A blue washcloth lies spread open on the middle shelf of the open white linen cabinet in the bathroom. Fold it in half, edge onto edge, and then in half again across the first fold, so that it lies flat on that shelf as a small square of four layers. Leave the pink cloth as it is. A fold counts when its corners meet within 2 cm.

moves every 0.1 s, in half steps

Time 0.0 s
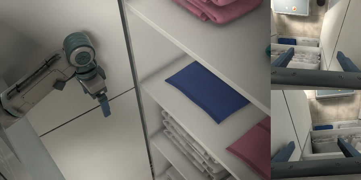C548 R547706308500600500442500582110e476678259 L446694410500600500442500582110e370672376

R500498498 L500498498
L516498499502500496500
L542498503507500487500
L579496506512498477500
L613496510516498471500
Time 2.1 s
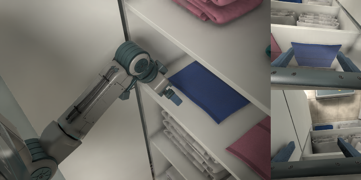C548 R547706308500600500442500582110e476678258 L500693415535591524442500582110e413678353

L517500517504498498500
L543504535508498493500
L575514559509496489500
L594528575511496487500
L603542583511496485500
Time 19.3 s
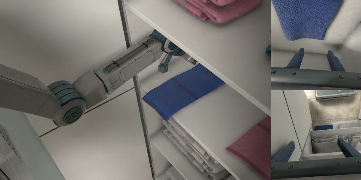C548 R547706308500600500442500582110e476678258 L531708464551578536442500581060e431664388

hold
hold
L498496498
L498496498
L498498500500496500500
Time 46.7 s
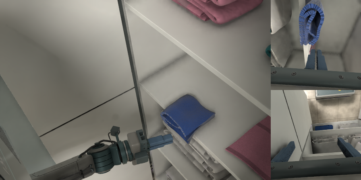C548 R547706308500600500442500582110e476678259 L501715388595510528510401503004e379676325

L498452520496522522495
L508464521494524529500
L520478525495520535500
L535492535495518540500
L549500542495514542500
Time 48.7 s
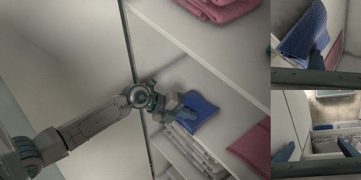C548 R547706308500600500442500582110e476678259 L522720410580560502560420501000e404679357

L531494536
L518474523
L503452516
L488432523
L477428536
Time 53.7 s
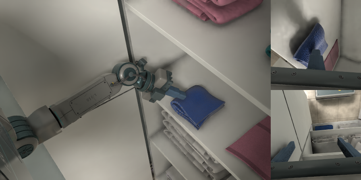C548 R547706308500600500442500582110e476678258 L514715426580560502560420501000e397677371

L498534498
L500524500
L500518500
hold
L498502498
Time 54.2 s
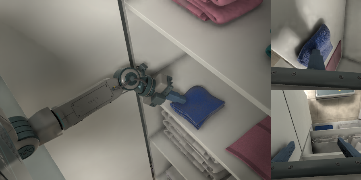C548 R547706308500600500442500582110e476678258 L514719426580560502560420501000e398677371

L498492498
L498482498
L500476498
L498470498
L496462496
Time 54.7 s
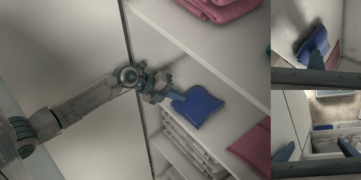C548 R547706308500600500442500582110e476678259 L514716426580560502560420501000e397677371

L489450491500500500510
L472444474
L450442452500500500540
L429450431500500498540
L416460422500500498540
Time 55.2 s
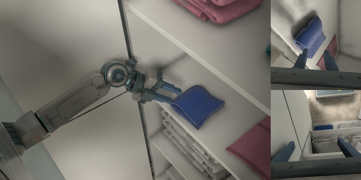C548 R547706308500600500442500582110e476678258 L505705418580560502560420501050e388677367

L416474426500500498540
L427482439500500500540
L453492461500502500530
hold
L496498494
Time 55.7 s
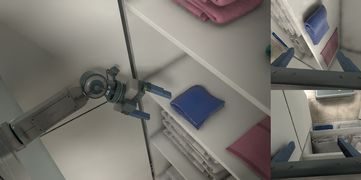C548 R547706308500600500442500582110e476678259 L493702408580560502560420501110e373676359

hold
hold
hold
hold
hold
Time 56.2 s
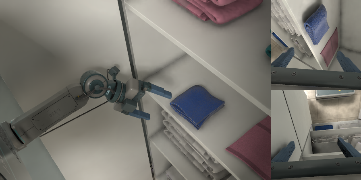C548 R547706308500600500442500582110e476678259 L493702408580560502560420501110e373676360

hold
hold
hold
hold
hold
hold
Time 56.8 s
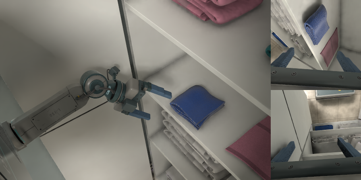C548 R547706308500600500442500582110e476678259 L494702408580560502560420501110e373676360

hold
hold
hold
hold
hold
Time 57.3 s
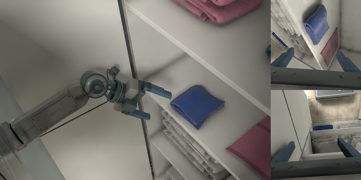C548 R547706308500600500442500582110e476678259 L494702408580560502560420501110e373676360

done
